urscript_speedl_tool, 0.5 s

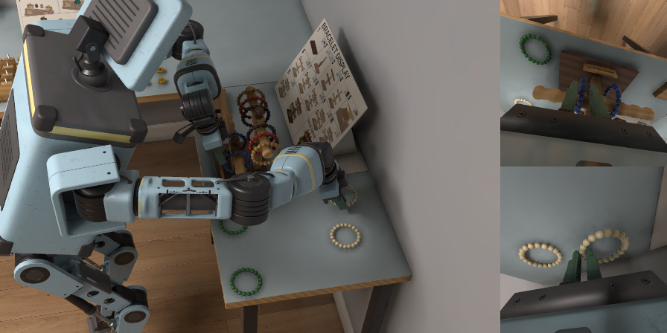R 275 1444 1185, 42 91 -2, 8 -2 100, 11. L -64 1353 1274, 25 97 4, -19 1 98, 22. Base. Camera 1481, 1 74 67, 100 -1 0

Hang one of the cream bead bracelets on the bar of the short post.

speedl(in_tool([0.068, -0.060, -0.201, -0.61, 0.09, 0.07]), a=5) # right
rq_move(240) # right
speedl(in_tool([-0.032, -0.083, -0.193, 0.51, -0.03, -0.21]), a=5) # left
rq_move(203) # left
set_base([0.000, 0.000, 0.000])
